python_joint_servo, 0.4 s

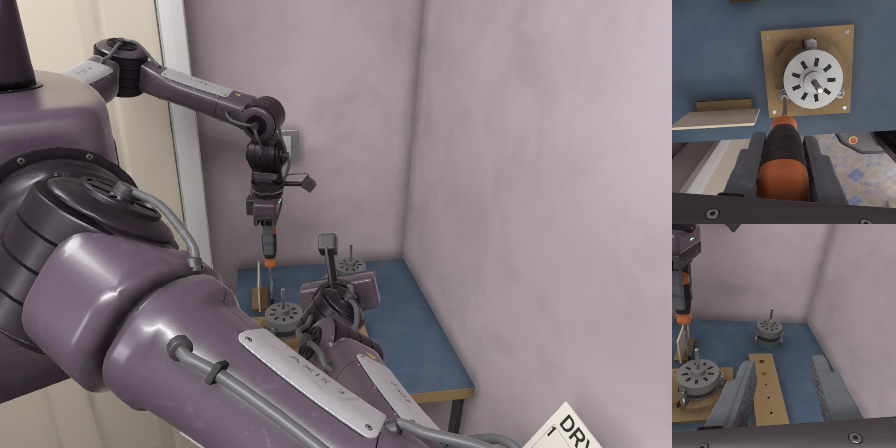R joints 53 63 -94 129 15 -19 -138, 464 -19 295, 66 71 -27, 75 -60 26, 44. L joints 107 52 -120 101 -72 7 -79, 480 280 222, 0 1 -100, -60 -80 -1, 29. Torso joints 922. Base. Camera 48 -554 707, 54 73 -42, 81 -59 1
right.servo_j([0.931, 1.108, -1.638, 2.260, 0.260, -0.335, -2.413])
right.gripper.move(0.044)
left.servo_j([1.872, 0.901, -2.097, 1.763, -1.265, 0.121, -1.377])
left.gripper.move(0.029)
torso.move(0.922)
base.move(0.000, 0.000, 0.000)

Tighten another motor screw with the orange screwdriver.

right.servo_j([0.930, 1.107, -1.638, 2.259, 0.261, -0.334, -2.414])
left.servo_j([1.817, 0.925, -2.020, 1.751, -1.303, 0.102, -0.449])
left.gripper.move(0.001)
